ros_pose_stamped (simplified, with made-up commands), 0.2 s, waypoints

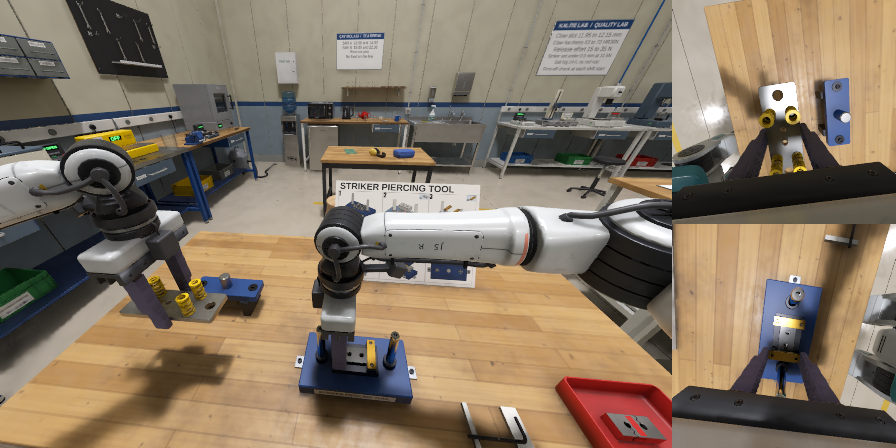R 414 29 75, 0 -1 -100, -100 -2 0, 55. L 406 334 158, 0 0 -100, 100 2 0, 58. Base. Camera 160 10 499, 86 9 -51, 11 -99 0
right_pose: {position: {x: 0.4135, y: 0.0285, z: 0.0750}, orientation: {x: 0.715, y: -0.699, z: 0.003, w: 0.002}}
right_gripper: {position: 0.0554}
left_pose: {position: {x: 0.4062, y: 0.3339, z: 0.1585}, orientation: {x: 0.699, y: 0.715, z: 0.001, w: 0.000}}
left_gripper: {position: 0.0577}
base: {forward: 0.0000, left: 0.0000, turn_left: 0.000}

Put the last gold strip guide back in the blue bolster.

right_pose: {position: {x: 0.4125, y: 0.0284, z: 0.0720}, orientation: {x: 0.715, y: -0.699, z: 0.003, w: 0.001}}
right_gripper: {position: 0.0452}
left_pose: {position: {x: 0.4057, y: 0.3335, z: 0.1615}, orientation: {x: 0.699, y: 0.715, z: 0.001, w: 0.001}}
left_gripper: {position: 0.0476}
base: {forward: -0.0002, left: 0.0000, turn_left: 0.000}
